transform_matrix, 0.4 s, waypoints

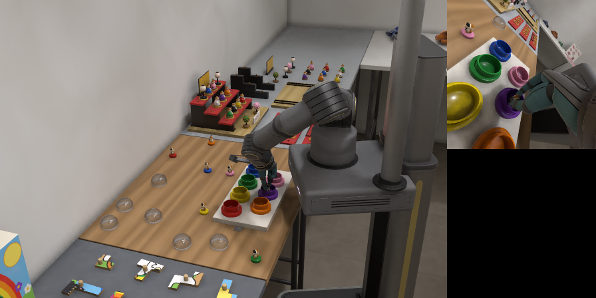R 244 -54 56, 0 0 -100, -58 -81 0, 4, tips 13 27 105, 13 51 106, 5 37 59. Base. Camera 418 1363 936, -2 -89 -46, -100 4 -3
matrix: 0.811 -0.585 -0.001 0.244 -0.585 -0.811 -0.001 -0.054 0.000 0.002 -1.000 0.056; gripper: 0.004; thumb: 0.013 0.027 0.105; index: 0.013 0.051 0.106; middle: 0.005 0.037 0.059
base: 0.000 0.000 0.000

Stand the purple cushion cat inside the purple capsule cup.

matrix: 0.811 -0.585 -0.001 0.244 -0.585 -0.811 -0.001 -0.054 0.000 0.002 -1.000 0.061; gripper: 0.009; thumb: 0.013 0.025 0.104; index: 0.013 0.054 0.106
